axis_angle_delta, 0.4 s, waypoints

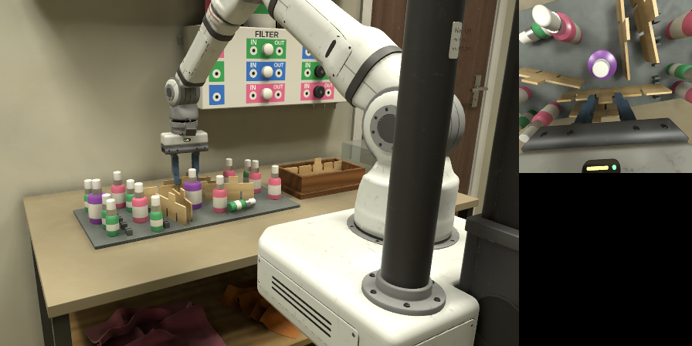R 664 119 65, 0 -1 -100, 10 100 -1, 38. Base. Camera -368 515 382, 83 -50 -26, -51 -86 2

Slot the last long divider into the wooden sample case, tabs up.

position: 0.0 0.0 0.0; rotation: 0.07 -0.07 1.00 0.5; gripper: 0.0
base: 0.0 0.0 0.0
